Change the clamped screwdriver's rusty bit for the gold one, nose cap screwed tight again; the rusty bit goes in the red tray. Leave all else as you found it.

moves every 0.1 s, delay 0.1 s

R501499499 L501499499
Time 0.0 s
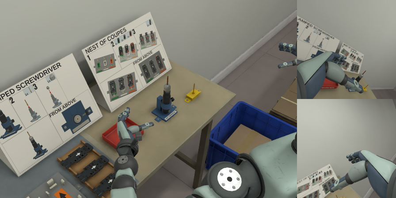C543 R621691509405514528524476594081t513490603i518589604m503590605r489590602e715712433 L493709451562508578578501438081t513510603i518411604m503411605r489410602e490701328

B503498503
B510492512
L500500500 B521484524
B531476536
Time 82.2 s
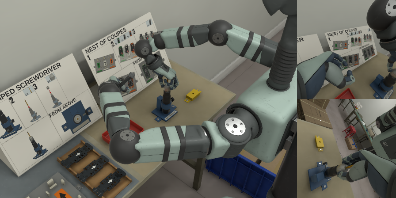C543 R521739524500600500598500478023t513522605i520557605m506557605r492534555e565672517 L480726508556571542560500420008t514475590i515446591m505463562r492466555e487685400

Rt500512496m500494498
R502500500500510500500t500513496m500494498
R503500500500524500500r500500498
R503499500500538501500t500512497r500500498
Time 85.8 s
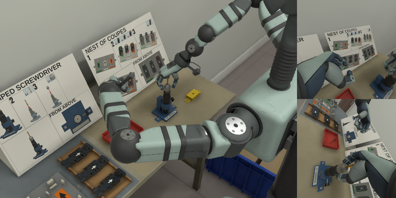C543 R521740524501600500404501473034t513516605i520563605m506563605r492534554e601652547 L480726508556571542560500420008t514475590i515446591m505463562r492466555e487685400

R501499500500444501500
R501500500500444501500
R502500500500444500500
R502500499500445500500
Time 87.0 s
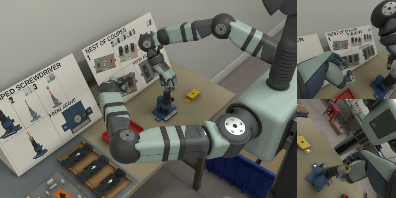C543 R521740524500600500583500444029t513519605i520561605m506560605r492534555e569670525 L480726508556571542560500420008t514475590i515446591m505463562r492466555e487685400

R503499500500471500500t499505500i500495500m500494500
R502500501500484500500t499500500i500495500m500494500
R502500501500494500500i500495500m500500499
R502500500t500507498i500498499m500497498
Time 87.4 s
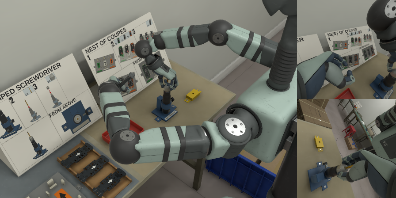C543 R521739524500600500598500478023t513520605i520556606m505556606r492534555e565671516 L480726508556571543560500420008t514475590i515446591m505463562r492466555e487685400

Rt501514496i499496498m500494497r500500498
Rt501517495i499495498m499492497
R502499500500510500500i499494498m499491497r500500497
R502499500500524500500i499493498
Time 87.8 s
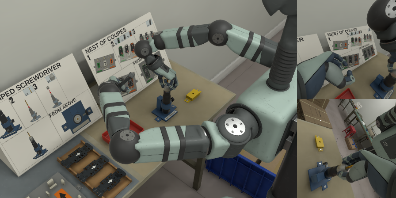C543 R521740524500600500597500477021t513523604i520556605m505556605r492534553e565671516 L480726508556571542560500420008t514475590i515446591m505463562r492466555e487685400

R502499500500539500500t501516496r500500498
R502499500500550501500r500500498
R501499500500555501500
R501499500500556500500r500500498
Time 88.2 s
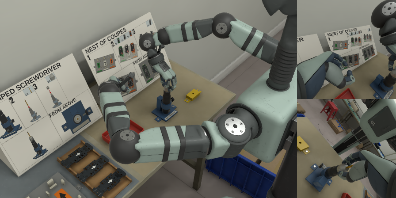C543 R521740524500600500567500426020t513523604i520556605m505556605r492534551e569669525 L480726508556571542560500420008t514475590i515446591m505463562r492466555e487685400

R501499500499556500500t502517494i499491497m500490496r500500498
R501499500500556501500t502520493i498490497m500489496r500501498
R501499500500556501500t502522492i498489497m500488495
R500498500500556501500r500501499
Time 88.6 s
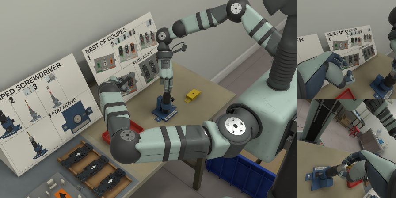C543 R521740524500600501493501400020t513523604i520556605m505556605r492534548e583662540 L480726508556571542560500420008t514475590i515446591m505463562r492466555e487685400

R500498500499557501500t502518494i499491497m500489496
R500498501500556501500r500501499
R500499501500556500500t502519493i498490497e522490508
R500499501500556500500t502520493m500488496
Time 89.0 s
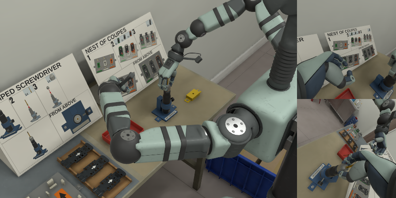C543 R521740524501600500417501444020t513523604i520556605m505556605r492536547e601654548 L480726508556571543560500420008t514475590i515446591m505463562r492466555e487685400

R500499501500557501500t502522492i498489497m500488495
R500499501500557501500
R500499500500556500500
R500499500500555500500
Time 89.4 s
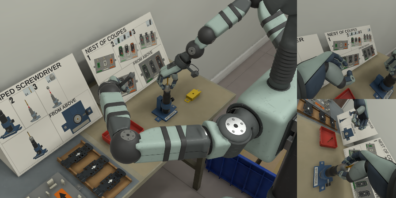C543 R521740524501600500402501522020t514523604i520555605m506556605r492536547e596647539 L480726508556571542560500420008t514475590i515446591m505463562r492466555e487685400

R501499501500553501500e463495455
R501499501500548501500
R501499501500541501500
R502499502500534500500
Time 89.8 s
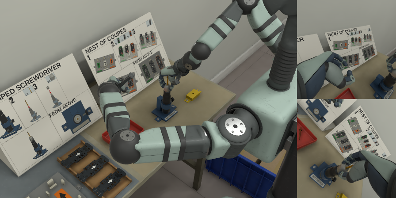C543 R521740524500600500438500578020t510523604i520554605m506556605r492536547e582646523 L480726508556571543560500420008t514475590i515446591m505463562r492466555e487685400

R502499502500528500500
R503499502500522500500t508523492i498492497
R503499502500515500500
Rt511523492
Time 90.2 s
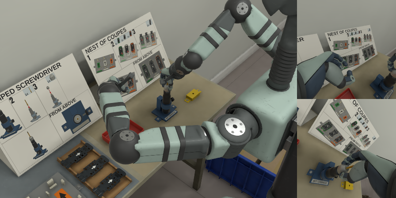C543 R521740524500600500463500593019t507523604i520553605m506556605r492536547e577649517 L480726508556571543560500420008t514475590i515446591m505463562r492466555e487685400

R503499502500503500500
Rt512523492
hold
Rt507512497i499496499m499493498
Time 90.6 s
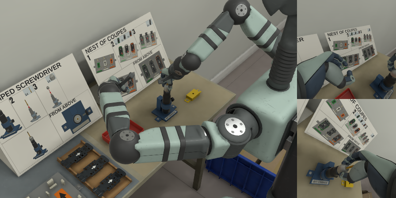C543 R521740524499600500467499594020t508523604i520554605m506556605r492536547e576649515 L480726508556571542560500420008t514475590i515446591m505463562r492466555e487685400

R503498502t499500500i500499500m500499500
R503497502t499500500i500501500m500501500
R503496501t500500499
R502495500t500500499i500501500m500502500
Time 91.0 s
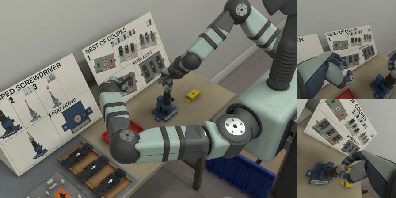C543 R521739524500600501467499595023t507520604i521555605m506557605r492536547e576649515 L480726508556571542560500420008t514475590i515446591m505463562r492466555e487685400

R502494500i500501500m500502500
R501495500t500496500i500505500m500505500
Rt503493501i499509500m500508500r500499504
Rt504491501i499510500m500509500r500498505
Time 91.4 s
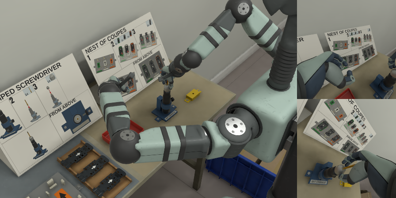C543 R521737524500600500467500595032t508517604i521560605m506562605r492536548e577648515 L480726508556571543560500420008t514475590i515446591m505463562r492466555e487685400

Rm499505499r500498506
Rt502497500m499502500r500499504
Rt502499500r500500503
R502500500499496503500
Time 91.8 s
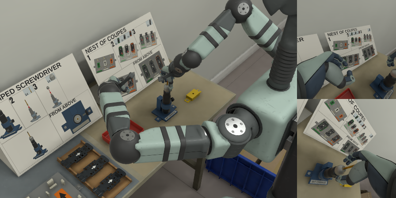C543 R521737524500600500467500595043t511511604i520567605m505567605r492534554e577648515 L480726508556571543560500420008t514475590i515446591m505463562r492466555e487685400

R503501500497490507500
R504500501494485510500
R504499501493482512500
R504499501491479514500
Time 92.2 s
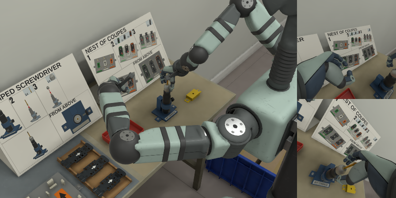C543 R521738524488599493450500587044t513511605i520567605m505568605r492534555e585646525 L480726508556571542560500420008t514475590i515446591m505463562r492466555e487685400

R503499501489477514500t500501500m500499500
R503500502487476514500t500504500i500497500m500496500
R502500503486476513500t500506499i500498500m500497499e546532560
R502501503485476512500t500501500i500500501m500499500
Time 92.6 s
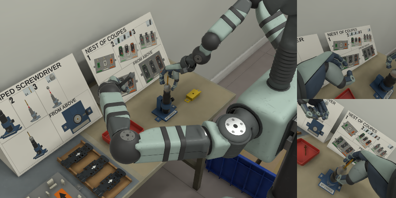C543 R521738524476593473427501568040t513513605i520566605m505565605r492534555e597649542 L480726508556571543560500420008t514475590i515446591m505463562r492466555e487685400

R502502503484476511500t499500500i500500501m500499500
R501503502484477509500t500508499i500495499m500495499r500500499
R500505502485478507500t500501500i500497499m500499500r500500501
R500507502487480505500i500499500r500500501
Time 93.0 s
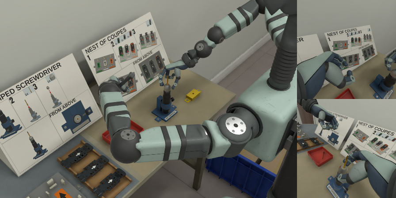C543 R522739524477581446408501540032t512518604i520563605m505562605r492534555e614664559 L480726508556571542560500420008t514475590i515446591m505463562r492466555e487685400

R500507501489484504500
R500504500492490503500
hold
R502499499499499500500
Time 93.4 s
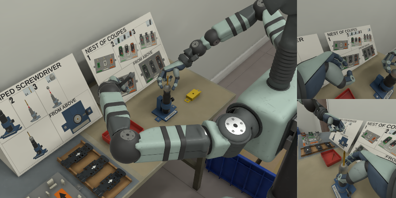C543 R521741524485571431402500521035t512516604i520563606m505563605r492534556e616674563 L480726508556571542560500420008t514475590i515446591m505463562r492466555e487685400

R502499499
hold
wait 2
R501500500t500502500i500497500m500498500
R501500500t500505500r500500499
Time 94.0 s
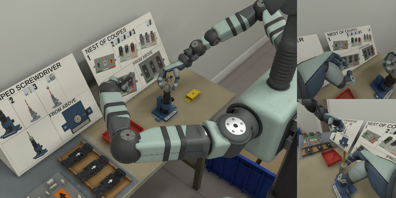C543 R522741524485571431402500521035t512516604i520563606m505563605r492534556e616674563 L480726508556571542560500420008t514475590i515446591m505463562r492466555e487685400

R501500500t501516497i499491498m500492498r500500498
Rt500501500i500497500m500498500r499500500
Ri500496500m500496500r500500501
Rt501508498i500496499m500496499r500500501
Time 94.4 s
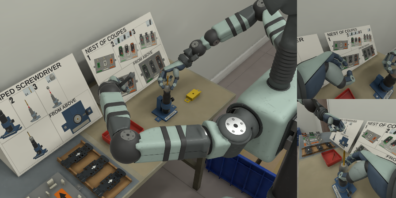C543 R522741524485571431402500521026t513520604i520558605m505559605r491534555e615674563 L480726508556571542560500420008t514475590i515446591m505463562r492466555e487685400

Rt502524492i499489497m500490496r500500498
Rt504535484i498484494m499485493
R501499500t504533485r500500497
R501499501500501501500t503533485i498483494m499484494
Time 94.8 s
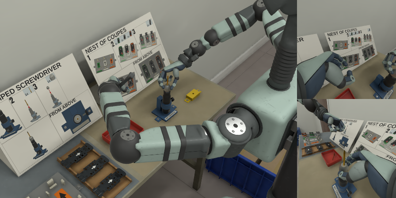C543 R522741524485571431402500521020t513524603i520556605m504557604r491534553e615674563 L480726508556571542560500420008t514475590i515446591m505463562r492466555e487685400

R501499501500505501500r500500498
R502499501500511500500r500500498
R503499501500515500500
R503499501500515500500m500484493r500500498
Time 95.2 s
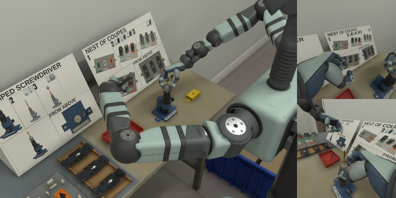C543 R522741524478571433405500531020t512524604i521556605m504557605r492534551e617674563 L480726508556571543560500420008t514475590i515446591m505463562r492466555e487685400

R502500501500515500500
R502500501500516500500t506532485i497483494m500482492r500501498
R503500502500516501500
R503500502500516501500
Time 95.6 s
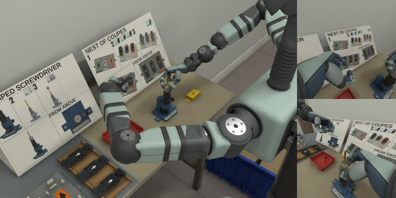C543 R522741523464571439413500550019t509525603i521555605m504558605r492535549e618673563 L480726508556571543560500420008t514475590i515446591m505463562r492466555e487685400

R503500502500516500500t509532485m500481491r500501499
R503500502500515500500
R502500503500510500500
hold
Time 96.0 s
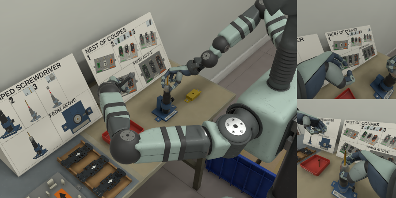C543 R522741523453571447425500566019t508525603i521555605m506559606r491536548e616672563 L480726508556571543560500420008t514475590i515446591m505463562r492466555e487685400

Rt511531485m499480490r500501499
hold
Rt509525490i497487495m498484493
R502499503t503509498i499496499m498495498r500499500
R502498503t499500500i500501500m499500500r500499501
R502497504t500499500m500501500
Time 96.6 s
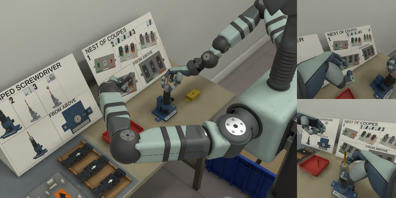C543 R522741523453571447425500567021t508524603i521556605m506560606r491536547e616671562 L480726508556571543560500420008t514475590i515446591m505463562r492466555e487685400

R504496505t500501500m500499500
R507492507t500502500m500501500e511499502
R511485511t500500499i500501500m500503500e520496503
R517476517t501494500i500505500m500506500r500500501
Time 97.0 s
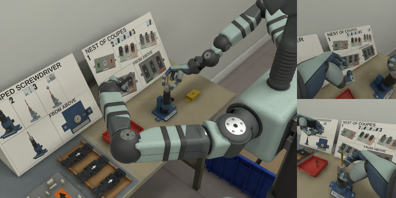C543 R523739526452571448426500568023t508523604i521557605m506560606r491536548e621670563 L480726508556571542560500420008t514475590i515446591m505463562r492466555e487685400

R523469523t503490500i499509500m500508499r500499504
R527464526t503488501i499511500m499509499r500498505
R527462528t503488501i499511500m499510500r500499505
R524464526t502489501i500510500m499509500r500499504
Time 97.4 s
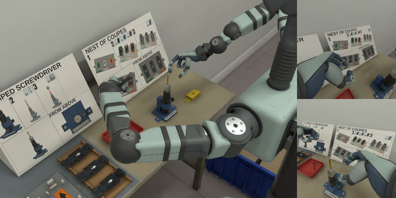C543 R531728534452571448426499568040t510514604i520565605m506568605r492534551e635666562 L480726508556571542560500420008t514475590i515446591m505463562r492466555e487685400

R520470522m500505500
R514479515m500501500
R509487508
R505494504
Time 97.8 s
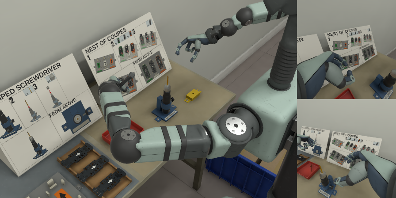C543 R540715543452570448426500568060t512503605i520575605m505576605r492533555e650665560 L480726508556571542560500420008t514475590i515446591m505463562r492466555e487685400

hold
hold
R500499499
hold
R501499499
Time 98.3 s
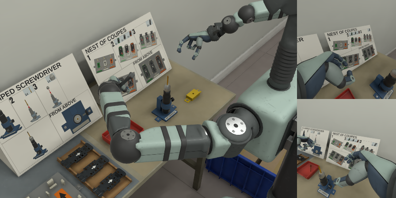C543 R541714544452571448426500568060t512503605i520575605m505576605r492533555e651665559 L480726508556571542560500420008t514475590i515446591m505463562r492466555e487685400

hold
hold
hold
hold
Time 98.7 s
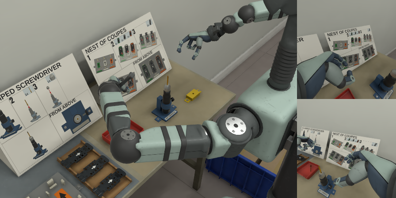C543 R541714544452571448426500568060t512503605i520575605m505576605r492533555e651665559 L480726508556571542560500420008t514475590i515446591m505463562r492466555e487685400

hold
hold
hold
hold
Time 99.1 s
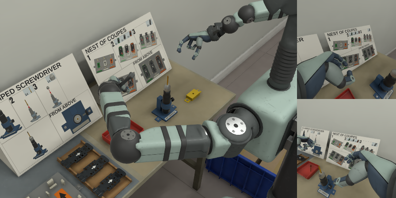C543 R541714544452571448426500568060t512503605i520575605m505576605r492533555e651665559 L480726508556571542560500420008t514475590i515446591m505463562r492466555e487685400

done
